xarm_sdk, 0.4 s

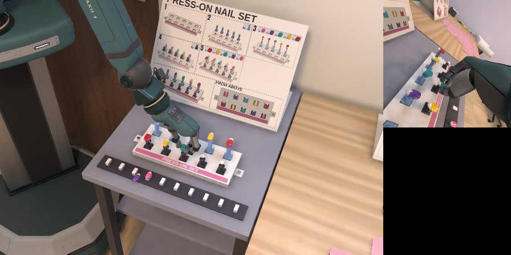R 509 324 51, -2 4 -100, 86 50 0, 11, tips 15 32 124, 24 56 126, 6 58 125. Base. Camera 1100 -26 828, -59 37 -72, 51 86 2
arm.set_servo_cartesian([508.8, 323.8, 50.9, 179.8, -2.9, 120.2])
arm.set_gripper_position(94)
arm.move_thumb(15.1, 31.5, 124.1)
arm.move_index(23.9, 56.1, 126.0)
arm.move_middle(6.5, 58.4, 125.0)
base.move(0.0, 0.0, 0.0)

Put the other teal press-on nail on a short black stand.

arm.set_servo_cartesian([508.7, 323.6, 43.5, 179.7, -4.5, 118.0])
arm.set_gripper_position(0)
arm.move_thumb(15.5, 35.2, 123.3)
arm.move_index(23.3, 53.5, 125.2)
arm.move_middle(6.3, 57.6, 124.8)
